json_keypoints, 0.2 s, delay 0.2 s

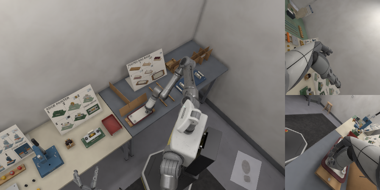R 391 -303 48, 0 0 -100, 29 96 0, 13, tips 16 35 134, 26 63 135, 6 66 135, -11 47 60. L 508 451 488, 57 -81 17, -82 -57 2, 104, tips 9 10 133, 25 -112 135, 7 -113 135, -11 -113 131. Base. Camera 146 596 1735, 19 -51 -84, -91 -41 4
{"right": {"points": [390.8, -303.0, 167.7, 386.2, -318.9, 47.7, 395.9, -287.0, 47.7], "thumb": [15.9, 34.8, 134.3], "index": [25.8, 62.7, 135.2], "middle": [6.3, 66.0, 134.6], "ring": [-10.7, 46.8, 60.2]}, "left": {"points": [440.0, 547.8, 467.2, 457.1, 415.7, 489.3, 558.6, 486.3, 486.8], "thumb": [8.8, 9.9, 133.1], "index": [24.9, -112.5, 134.8], "middle": [6.5, -112.5, 135.3], "ring": [-11.4, -113.1, 131.3]}, "base": [0.0, 0.0, 0.000]}

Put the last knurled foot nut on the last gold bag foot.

{"right": {"points": [390.7, -301.6, 166.3, 387.5, -311.0, 46.3, 394.3, -292.1, 46.3], "thumb": [13.9, 42.8, 131.5], "index": [25.5, 59.8, 134.2], "middle": [7.1, 62.0, 133.5], "ring": [-10.7, 46.2, 60.6]}, "left": {"points": [440.4, 547.9, 467.1, 457.4, 415.8, 489.1, 558.9, 486.4, 486.7]}}
